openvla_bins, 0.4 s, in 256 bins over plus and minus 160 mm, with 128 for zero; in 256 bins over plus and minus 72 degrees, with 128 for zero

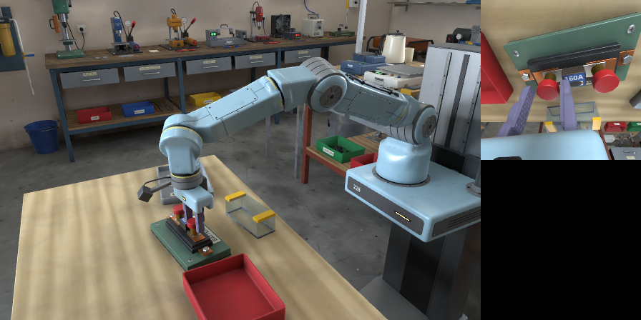R -114 131 852, 3 91 41, -59 -31 75, 40. Base. Camera 1399, -2 -91 -42

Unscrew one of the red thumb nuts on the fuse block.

129 128 128 128 131 130 0 128 128 128
